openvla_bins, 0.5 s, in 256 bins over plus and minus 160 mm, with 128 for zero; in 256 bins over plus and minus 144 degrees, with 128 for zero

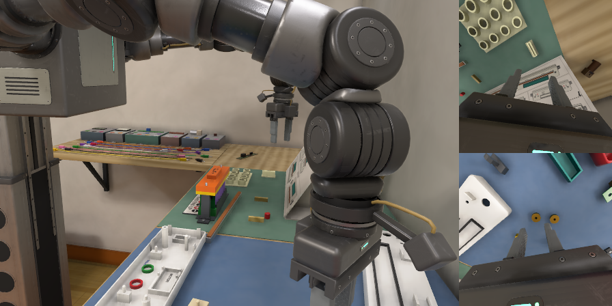R 111 190 355, -3 97 23, -69 14 -71, 36. L 174 -50 1100, -3 97 23, 78 -12 61, 55. Camera 337, 3 -97 -23

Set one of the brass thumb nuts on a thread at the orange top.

128 144 129 128 128 128 83 128 128 128 128 128 128 128
